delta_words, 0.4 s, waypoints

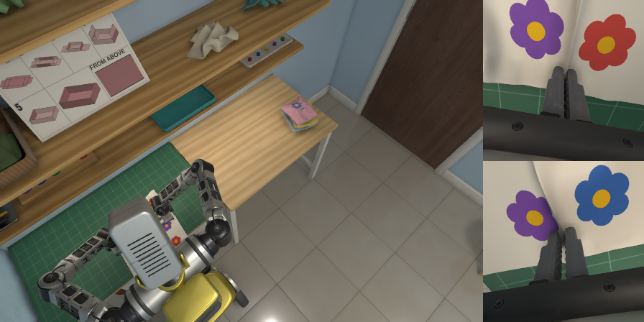R -424 1530 544, -1 100 0, -60 0 80, 6. L -637 1529 392, 0 100 0, 60 0 -80, 2. Base. Camera 2303, -2 86 50, 100 3 0

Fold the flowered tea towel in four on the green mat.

R right 4 down 3 away 4 tipaway 1 close 5 L left 1 down 2 near 1 tipaway 0 close 2 B500500500
